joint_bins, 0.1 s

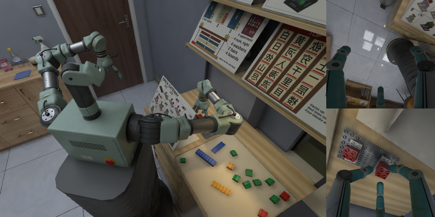R joints 56 65 -60 99 -138 107 140, 464 -411 82, 3 3 -100, 80 60 4, 44, tips 0 -28 145, 28 14 146, -27 14 146. L joints 112 37 -93 99 -112 121 -68, 483 181 336, 0 0 -100, 0 -100 0, 142, tips 0 82 147, 71 -41 147, -71 -41 147. Torso joints 368. Base. Camera -359 -390 944, 69 20 -70, 20 -98 -8

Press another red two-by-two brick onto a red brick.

117 142 133 136 136 119 136 95 128 127 129 129 128 129 128 128 128 128 128 128 128 128 128 128 255 128 128 128 128 128 128 128 128 128 128 128 128 128
